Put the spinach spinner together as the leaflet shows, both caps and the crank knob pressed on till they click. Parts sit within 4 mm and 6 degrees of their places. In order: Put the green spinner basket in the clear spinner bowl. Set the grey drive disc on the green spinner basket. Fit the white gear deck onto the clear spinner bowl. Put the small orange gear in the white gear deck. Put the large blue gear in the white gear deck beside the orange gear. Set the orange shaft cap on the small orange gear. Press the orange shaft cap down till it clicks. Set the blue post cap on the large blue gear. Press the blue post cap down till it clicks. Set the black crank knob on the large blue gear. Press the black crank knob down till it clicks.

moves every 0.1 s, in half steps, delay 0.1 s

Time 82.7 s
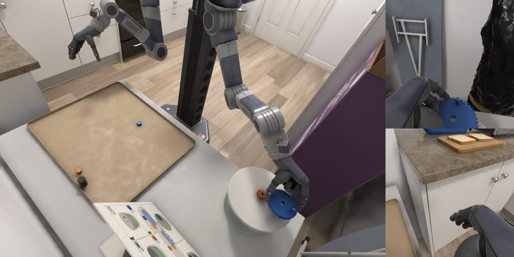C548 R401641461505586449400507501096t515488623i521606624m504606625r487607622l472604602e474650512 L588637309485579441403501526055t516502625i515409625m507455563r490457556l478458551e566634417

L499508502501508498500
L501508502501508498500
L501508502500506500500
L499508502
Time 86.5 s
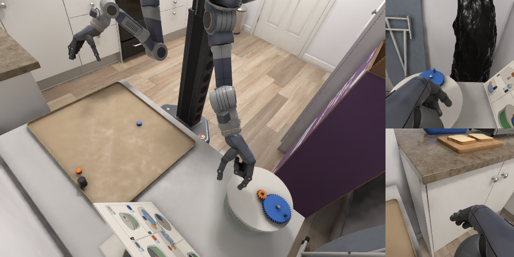C548 R401641461505586449400507501096t515488623i521606624m504606625r487607622l472604602e474650513 L544635323474578443409501542027t515484625i515427626m507457574r490460566l479461559e555642423

L401516525498510501500t500500499i500504499e476512510
L401520525498510501500t501496499i501509499m500500499r500500499l500500499e474512509
L401522525497510503500t500499500i500502500m499500500r499500500l500500501e475510507
L401524525497510503500t501492499i501505499m499500499r500500499l500500499e474508505
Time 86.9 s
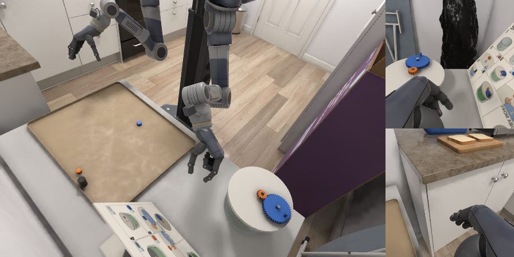C548 R401641461505586449400507501096t515488623i521606624m504606625r487607622l472604602e474650512 L524639327470577443412501548020t515480624i515433625m507457573r490460566l479461559e551644424

L403524525498508501500t500498500i500496500m500500501r500500501l500500501e475504501
L402524527499508502500
L401524525499508502500i499496501
L401524525498508501500
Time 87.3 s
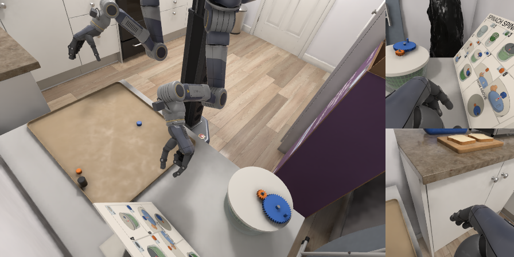C548 R401641461505586449400507501096t515488623i521606624m504606625r487607622l472604602e474650512 L502644333465575444415500553018t515476624i516430625m506457574r490460566l479461560e546645425

L403524525498510501500
L403524525498510501500e472492483
L403524525498508501500e469488478
L403524525498508501500e463486478
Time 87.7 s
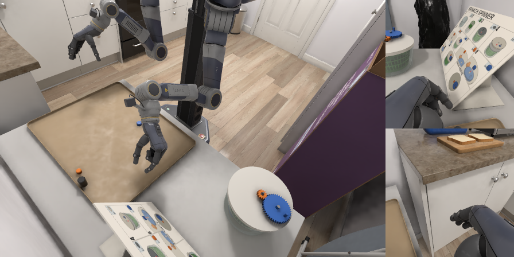C548 R401641461505586449400507501096t515488623i521606624m504606625r487607622l472604602e474650512 L480650338461574445419500559018t515477624i515429626m507457574r490460567l478461560e539644423

L401524525499510502500
L401524525499510502500
L403524525498508501500
L408524523498508501500
